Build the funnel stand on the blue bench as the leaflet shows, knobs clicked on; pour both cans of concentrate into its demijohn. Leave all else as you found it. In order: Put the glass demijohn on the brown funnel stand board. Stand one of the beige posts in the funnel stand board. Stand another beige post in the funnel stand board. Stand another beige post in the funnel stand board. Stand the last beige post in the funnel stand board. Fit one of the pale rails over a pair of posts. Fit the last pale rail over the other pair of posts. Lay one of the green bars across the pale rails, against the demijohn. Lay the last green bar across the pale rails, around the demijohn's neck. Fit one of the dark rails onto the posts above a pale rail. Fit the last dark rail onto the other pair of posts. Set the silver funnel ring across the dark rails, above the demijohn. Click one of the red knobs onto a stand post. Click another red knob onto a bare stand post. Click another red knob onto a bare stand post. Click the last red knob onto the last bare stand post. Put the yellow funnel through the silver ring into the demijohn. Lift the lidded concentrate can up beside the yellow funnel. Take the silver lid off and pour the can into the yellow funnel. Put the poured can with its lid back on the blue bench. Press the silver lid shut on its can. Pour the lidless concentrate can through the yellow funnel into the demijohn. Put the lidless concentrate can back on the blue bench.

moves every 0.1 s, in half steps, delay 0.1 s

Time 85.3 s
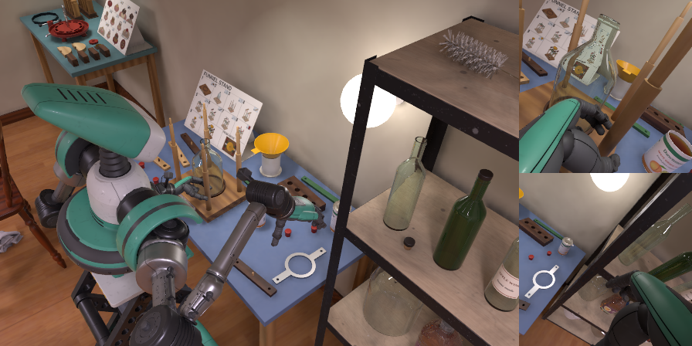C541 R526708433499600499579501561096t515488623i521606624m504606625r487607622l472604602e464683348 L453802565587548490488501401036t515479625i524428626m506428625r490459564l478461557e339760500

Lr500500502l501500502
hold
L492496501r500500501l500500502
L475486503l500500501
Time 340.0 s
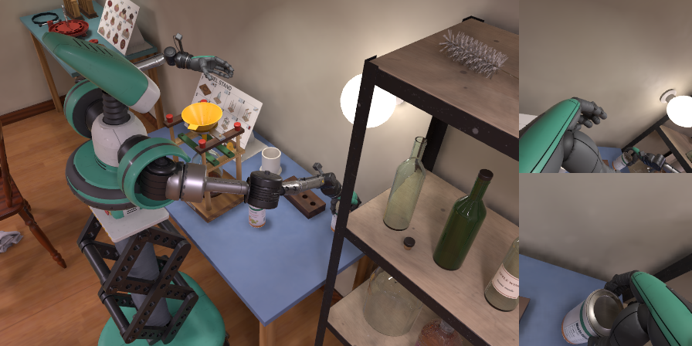C541 R583807547500600502595499531061t515509624i524585625m506584625r490543556l478542551e508720483 L466713641561521423421501438084t515503625i521403626m504404626r488403622l472404607e343721626

Rt500499500i500502500m500502500
Rt500496500i500504500m500504500
Rt500490500i500509500m500509500r500498504l500500503
Rm500509500r500499504l501498505
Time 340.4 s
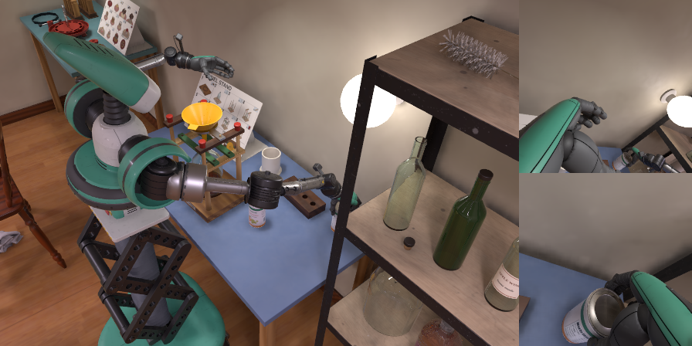C541 R583808547500600502595500531067t515506624i524588625m506587625r490543556l478542551e508720483 L466713641561521423421500438084t515503625i521403626m504404626r488403622l472404607e343721626

Rt500495500i500504500m500505500r500499507l501497506
Rr500499505l501498504
Rr500499505
R497490500r500500502l500500502
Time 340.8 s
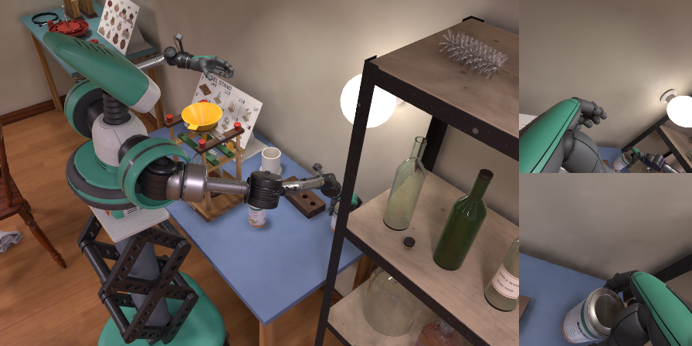C541 R583808547500600502595500531080t514499624i524595625m506594625r490540564l479539558e508720483 L466713641561521423421501438084t515503625i521403626m504404626r488403622l472404607e343721626

R497476500r500500502
R499464502497500500500
R499460504
R498464506497498500500t501507500i499493500m500494500
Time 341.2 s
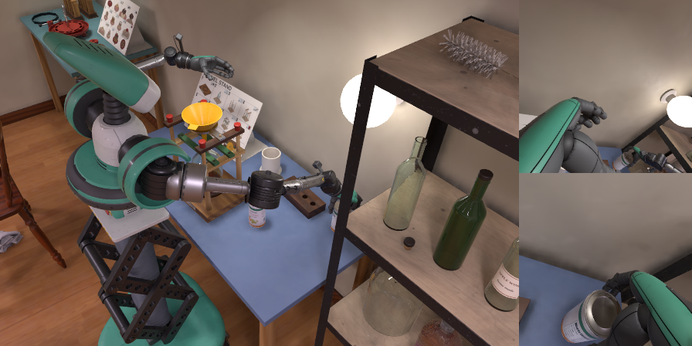C541 R582802548500600501595500531080t514499624i524594625m506594625r490540566l478539559e509717481 L466713641561521423421501438084t515503625i521403626m504404626r488403622l472404607e343721626

R499472502t501512500i499488500m500488500
R499484502498500499500t500513500i500487500m500488500
R500492500t500512500i500488500m500488500
Rt500511500i500489500m500489500
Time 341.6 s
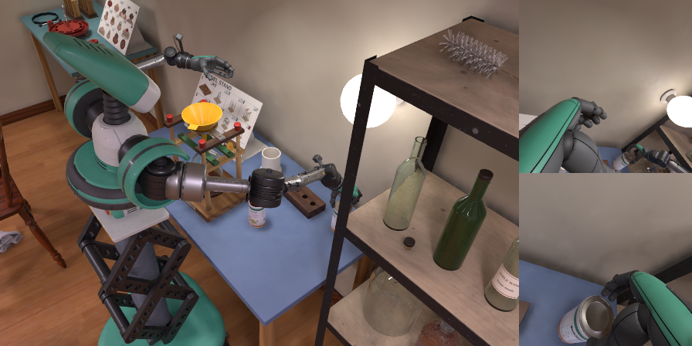C541 R582798548500600500595500532052t515513624i524580625m506580625r490540566l478539559e509715479 L466713641561521423421501438084t515503625i521403626m504404626r488403622l472404607e343721626

Rt500502500i500499500m500499500
Rt501511498i500495499m500496499r500500498l501500498
Rt500501500i500497500m500497500r500500499l501500500
Rt500502500r500500501
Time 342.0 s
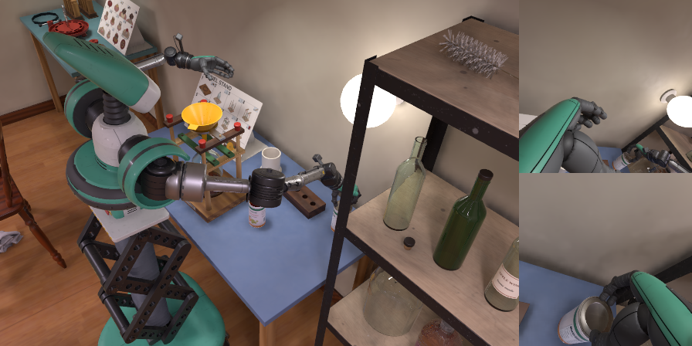C541 R582798548500600500595500532036t516522623i524573625m506574624r490540565l479539558e509715479 L466713641561521423421500438084t515503625i521403626m504404626r488403622l472404607e343721626

Rt500507500i500496500m500497500r500500499l500500501
Rt500500501i500500501m500500501r500500501
Rt500506499i500497499m500497499r500500499
Rt499496500i500502500m500501500r500500501
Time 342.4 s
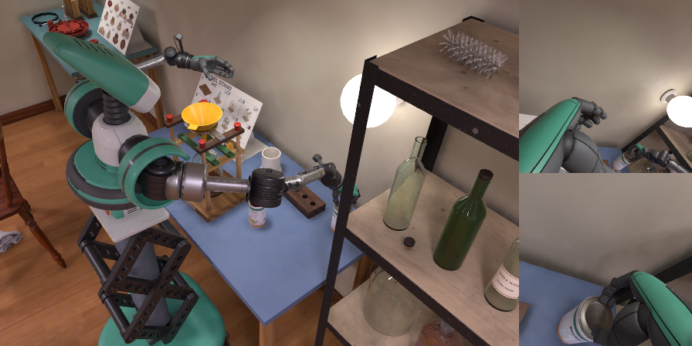C541 R582798548500600500595500532033t515524624i524571626m506572625r490540566l479539559e509715479 L466713641561521423421500438084t515503625i521403626m504404626r488403622l472404607e343721626

hold
hold
hold
hold
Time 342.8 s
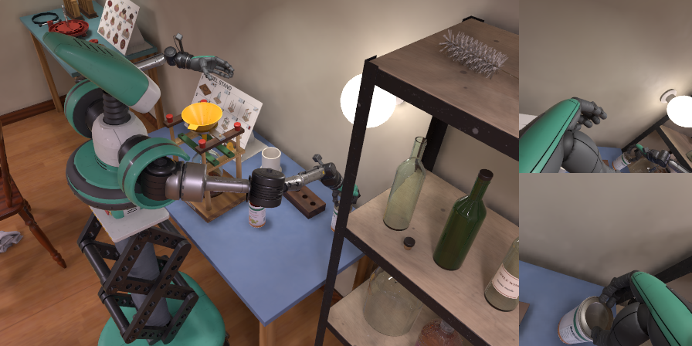C541 R582798548500600500595500532036t515521624i524572625m506572625r490540566l479539559e509715479 L466713641561521423421500438084t515503625i521403626m504404626r488403622l472404607e343721626

R500502500
R500506500
R500510500
R500510500
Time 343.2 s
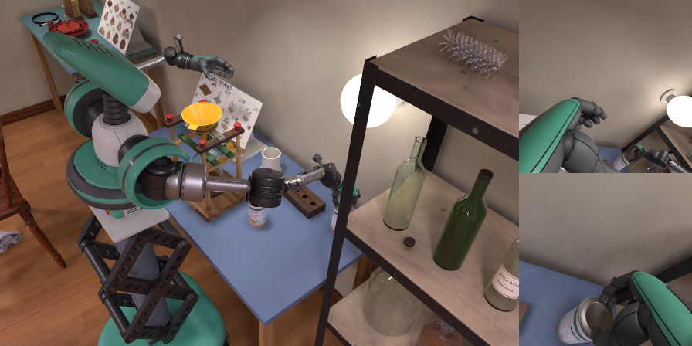C541 R582799548500600500595500532036t515521624i524572625m506573625r490540566l479539559e509715480 L466713641561521423421501438084t515503625i521403626m504404626r488403622l472404607e343721626

R500510500
R498510499
R498510499
R498514499
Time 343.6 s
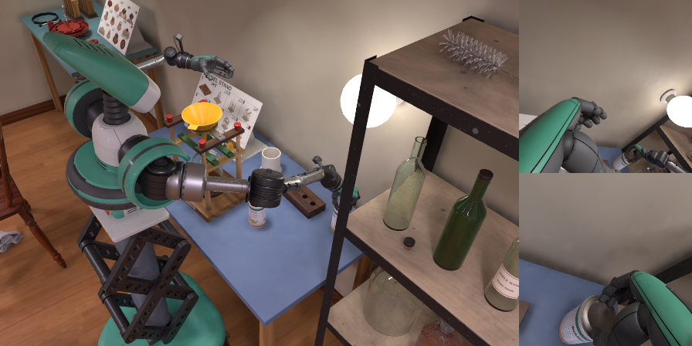C541 R582800548501600500595499532036t515521624i524572625m506573625r490540566l479539559e509716480 L465713641561521423421501438084t515503625i521403626m504404626r488403622l472404607e343721626

R501518498
R500522497499500502500t501500501m500500501
R500526497t501501501
R500530497t501504500i500499500r500500499
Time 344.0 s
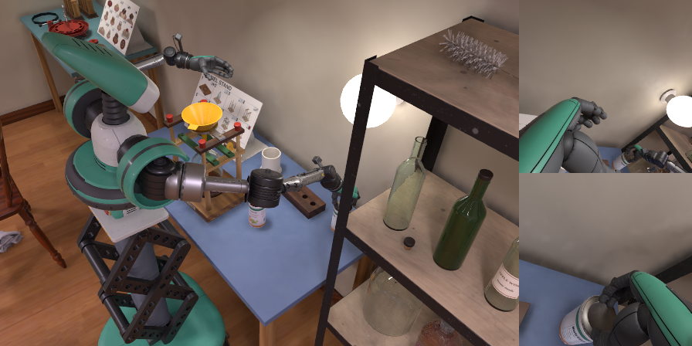C541 R582800548500600501595500531036t514521624i523572625m506572625r490540566l479539559e509717481 L465713641561521423421501438084t515503625i521403626m504404626r488403622l472404607e343721626

R501504498t501508499i500496500m500497500r500500497l500500498
Rt501510498m500497499l501500497
Rm500496499r500500497
Rr500500497l501501498
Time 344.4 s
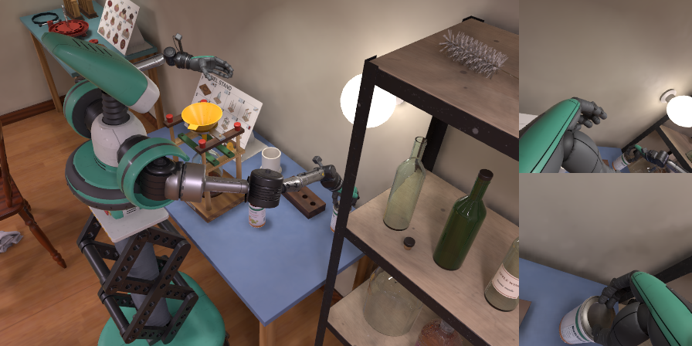C541 R583801549500600500595500532024t515529623i523567625m506569624r490540563l479539557e509717481 L466714641561521423421500438084t515503625i521403626m504404626r488403622l472404607e343721626

Rt500501500i500501500r500500497l501500498
R498502499500500500500r500500497l500500498
Rt500491502i500506501m500504501r500499503l500500502
Rl500500503
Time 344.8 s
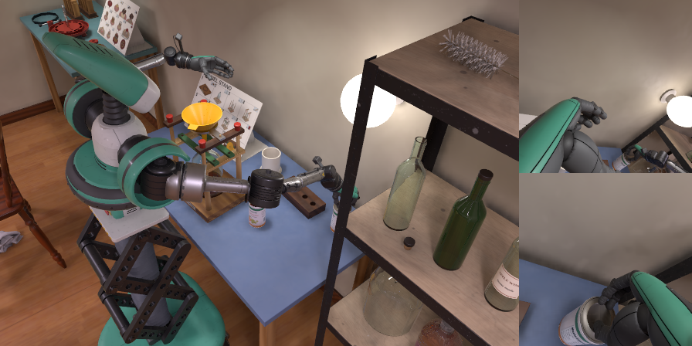C541 R582801548500600500595500532024t515530623i523568625m506568624r490540560l479540555e509717481 L465713641561521423421501438084t515503625i521403626m504404626r488403622l472404607e343721626

Ri501507501
R498496496t500494501r500500502l500500502
R497476495t499494501r500501501l500500502
R497454498i500501500r500501501
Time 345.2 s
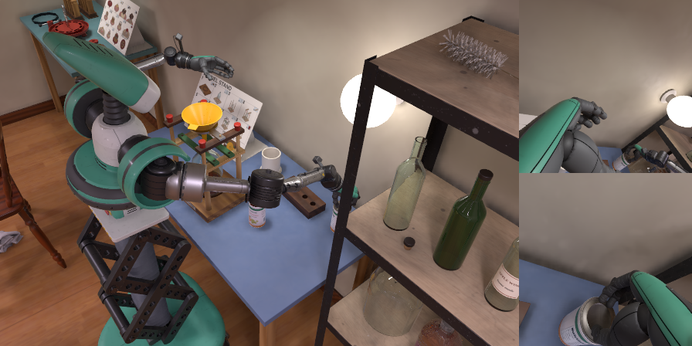C541 R582799548500600500595500532038t515521625i524575626m506572625r490539565l479539559e509716479 L466713641561521423421500438084t515503625i521403626m504404626r488403622l472404607e343721626

R497440498503500502500t500500499i500498500r500501501
R495444496509498505500t500502499
R493458492517498508500t500502500
R488474493526496513500
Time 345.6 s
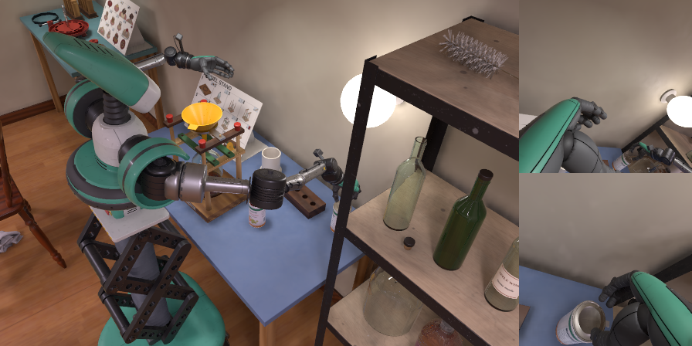C541 R581788548498600506595500532037t515521624i524573626m506572625r490540566l479540559e510711472 L466713641561521423421501438084t515503625i521403626m504404626r488403622l472404607e343721626

R481492492532496515500
R479508494536496516500e494508452
R494520495539498515500
R512524494536500513500
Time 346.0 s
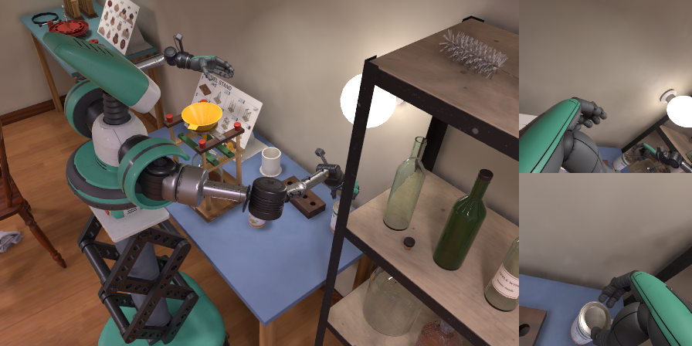C541 R578788547488596526594502535036t515521625i524573626m506572625r490540566l479540559e509713463 L466713641561521423421500438084t515503625i521403626m504404626r488403622l472404607e343721626

R522518494531500509500
R519510495522500504500
R511504496
R504500498
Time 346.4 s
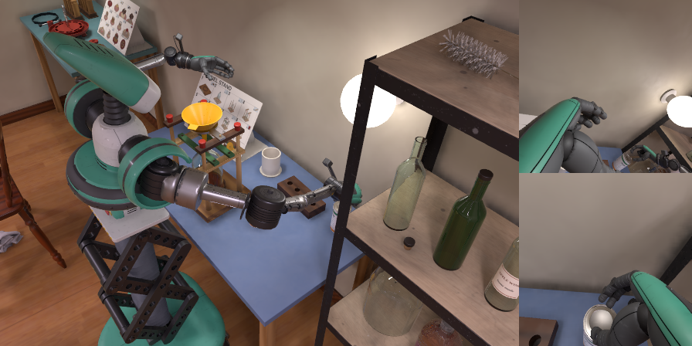C541 R581791547483589543594501535036t515521625i524573626m506572625r490540566l479540559e508719463 L466713641561521423421500438084t515503625i521403626m504404626r488403622l472404607e343721626

R500498500502500501500
hold
hold
R500500500
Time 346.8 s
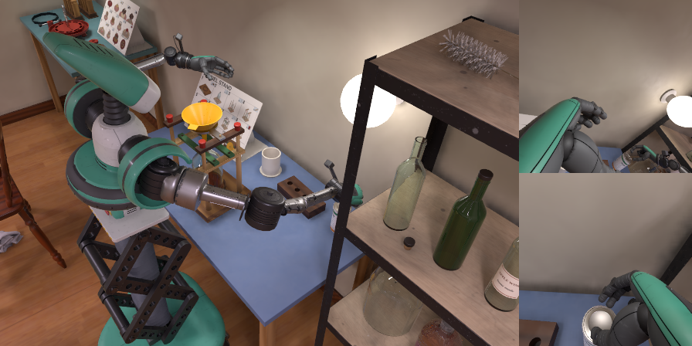C541 R581791547482588544594501535036t515521625i524573626m506572625r490540566l479540559e508719463 L466713641561521423421501438084t515503625i521403626m504404626r488403622l472404607e343721626

Rt500498500i500502500m500501500
Rt500490501i499512501m500507501r500498507l501499502
Rt500478501i498520501m499519502r499505532l502496516
Rt500475500i497527499m498526501r495534552l498514542
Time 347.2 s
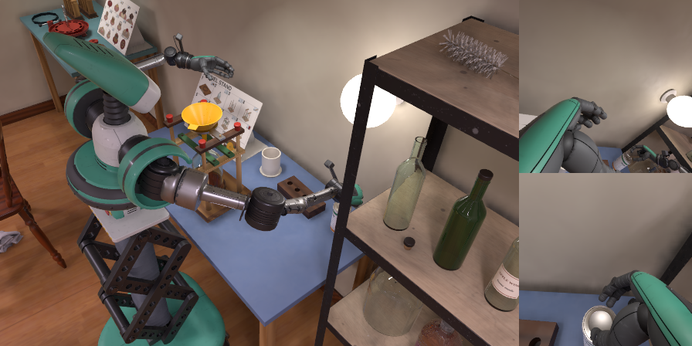C541 R581791547482588544594501535049t515515625i524581627m506577626r490538571l479538561e508719463 L466713641561521423421501438084t515503625i521403626m504404626r488403622l472404607e343721626

Rt500477497i498518498m498521500r499559545l493549544
Ri499511497m499516498r499555521l491562525
Rr500529504l493549500
Rr500514498l500519494
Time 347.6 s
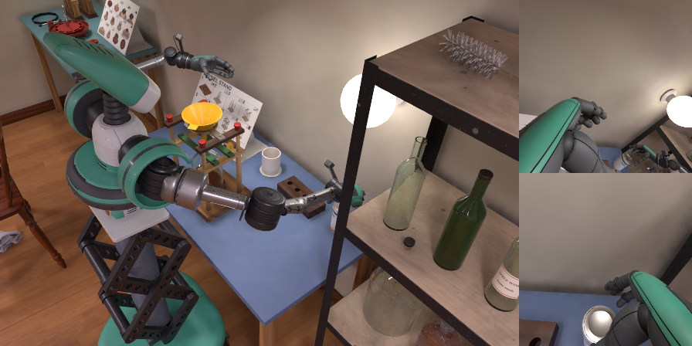C541 R581791547482588544594501535096t515488623i521602626m504605626r488599623l471596607e508719463 L466713641561521423421500438084t515503625i521403626m504404626r488403622l472404607e343721626

Rr500508498l501508496
hold
hold
hold
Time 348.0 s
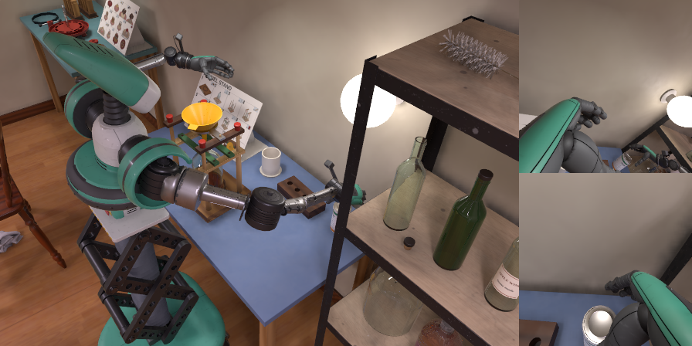C541 R581791547482588544594501535096t515488623i521602626m504606625r488606621l472603603e508719463 L466713641561521423421500438084t515503625i521403626m504404626r488403622l472404607e343721626

hold
hold
hold
hold
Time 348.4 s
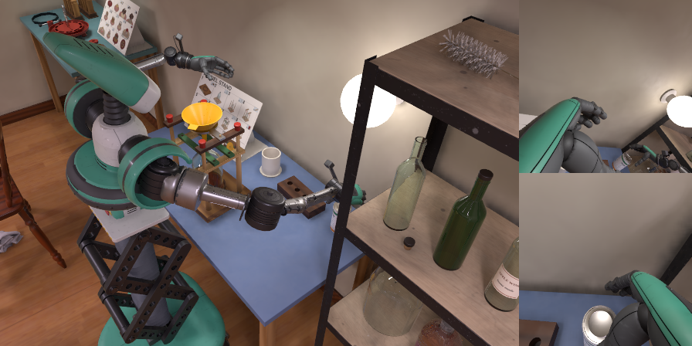C541 R581791547482588544594501535096t515488623i521602626m504606625r488607621l472604603e508719463 L466713641561521423421501438084t515503625i521403626m504404626r488403622l472404607e343721626

hold
R480498500506500502500t500507502i500498500m500495500r500494500l500496502
R456498498515500504500i500498500
R424500496527500508500t500506501m500495500r500494500l500497502
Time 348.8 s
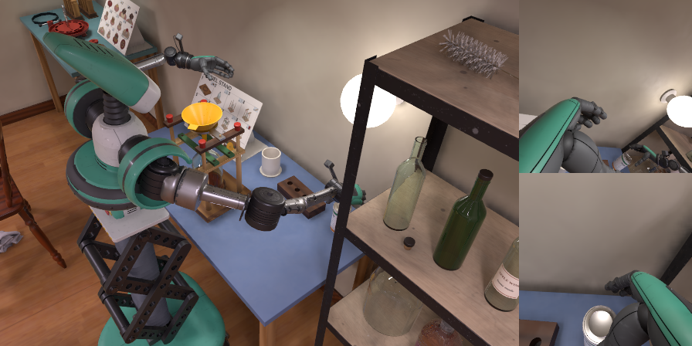C541 R579791547482587546594501535095t515491624i521598626m504604625r488603621l472600605e507719459 L466714641561521423421500438084t515503625i521403626m504404626r488403622l472404607e343721626

R404500496534500509500m500496500
R390502495537498511500
R388508494537498511500i500505498
R401512494530498511500t500505501
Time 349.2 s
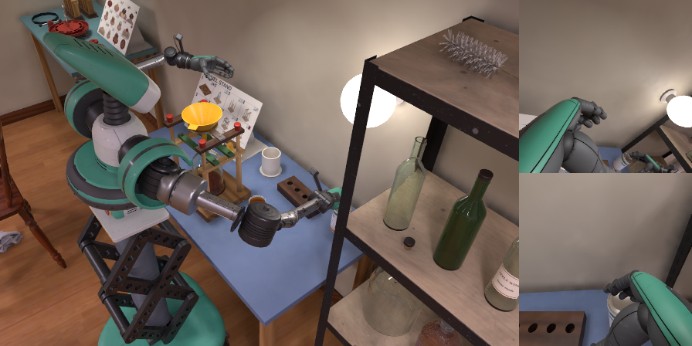C541 R557791547476571566594499535087t515495624i521595627m504599625r488599621l472599605e502721444 L466713641561521423421501438084t515503625i521403626m504404626r488403622l472404607e343721626

R419514493524498508500t501500500i500507498
R428512495519496508500t500499500i500504498
R431520491519496508500
R432522490518496506500i500502499
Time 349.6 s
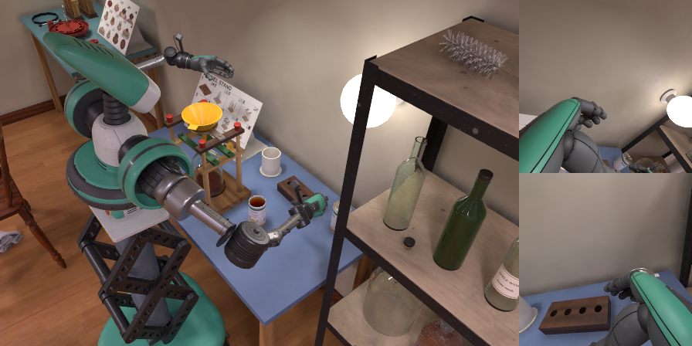C541 R543793545472560575593499536087t515496625i521597627m504599625r488599621l472599605e492731435 L466713641561521423421500438084t515503625i521403626m504404626r488403622l472404607e343721626

R431530484518498506500
R424534484519498508500
R413548478521498509500t500502500i501507498m500499500l500501499
R407556476523496510500t500509501i500504499m500497500e377586495
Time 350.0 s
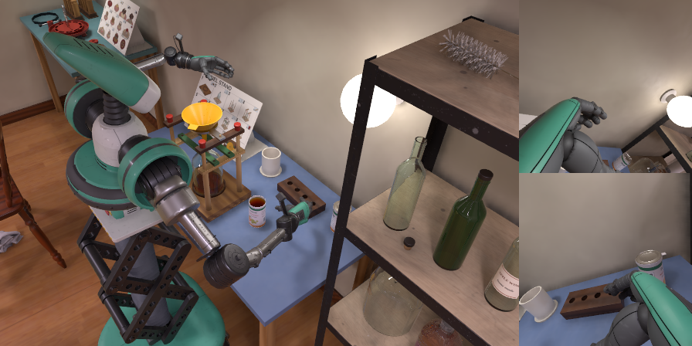C541 R528799542468549581593498537087t515495625i520595627m504599625r488599621l472599605e474747429 L466713641561521423421500438084t515503625i521403626m504404626r488403622l472404607e343721626

R406562477520496510500t500516502i500499500m500495500l500502499
R419554490517498508500t500516501i500496501l500500501
R436544504512498507500t500492499i500503498m500502500
R463526509t500486498
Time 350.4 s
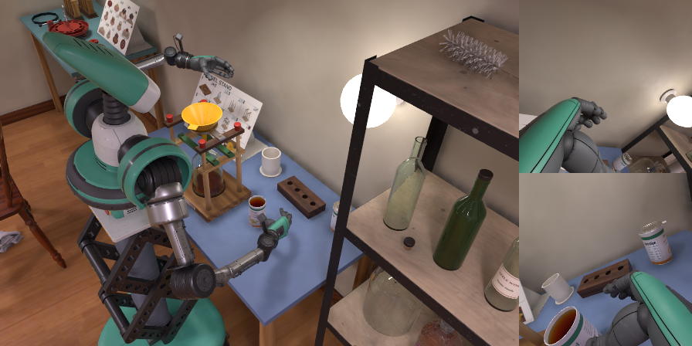C541 R511809539465537586592499538068t515511626i521593628m504594625r488599621l472600605e455759432 L466713641561521423421501438084t515503625i521403626m504404626r488403622l472404607e343721626

R485512506503498502500i500506498
Ri501505498
R500500500i501505498
hold
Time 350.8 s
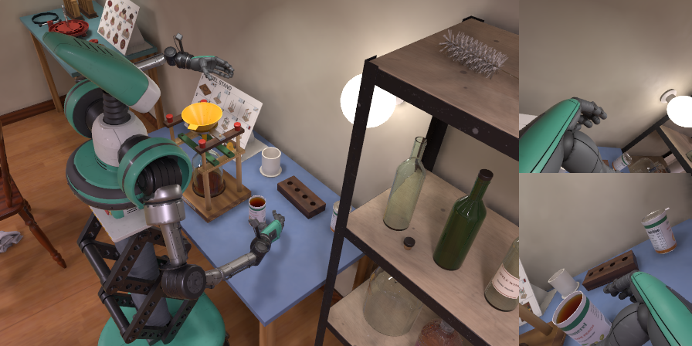C541 R507812540463534587592500539085t515496624i521595627m504598625r488599621l473597606e453760433 L466713641561521423421500438084t515503625i521403626m504404626r488403622l472404607e343721626

R498500503i500504498
R492506517i500504498
R488510531i500504498
R484514540i500504498
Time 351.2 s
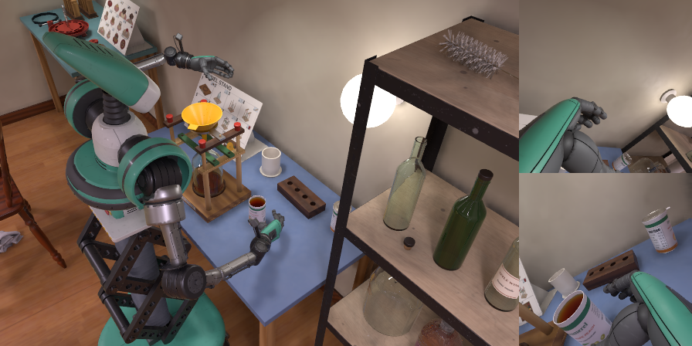C541 R506813542463534586592500539086t515496624i521595627m504598625r488599621l473597606e453762435 L466713641561521423421501438084t515503625i521403626m504404626r488403622l472404607e343721626

R481514544i500504498
R481514541i500504498
R483514538t500504500i500506498m500497500r500496500l500497502
R487512533t500509500i500501498m500491500r500490500l500492503
